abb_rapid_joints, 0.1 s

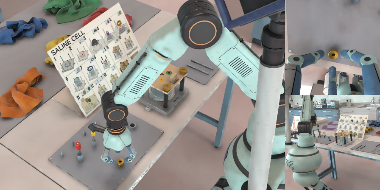R joints -41 30 108 -10 36 153, 341 312 54, 0 0 -100, -25 -97 0, 41, tips 0 -29 147, 25 14 146, -25 14 147. Torso joints 269. Base. Camera -181 870 1100, 43 -57 -70, -80 -60 -1
MoveAbsJ [-40.9,30.2,108.4,-9.7,35.5,153.0], vmax, fine, tool0;
g_MoveTo 41.2;
Set_thumb [0.0,-28.7,147.0];
Set_index [24.9,13.9,146.5];
Set_middle [-24.6,14.3,146.7];
Set_torso [268.8];
Set_base [0.0,0.0,0.0];

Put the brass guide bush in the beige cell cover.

MoveAbsJ [-40.8,30.6,108.7,-9.6,34.7,153.0], vmax, fine, tool0;
g_MoveTo 41.1;
Set_index [24.3,13.7,146.6];
Set_middle [-24.8,14.3,146.7];
Set_base [0.0,0.1,0.0];
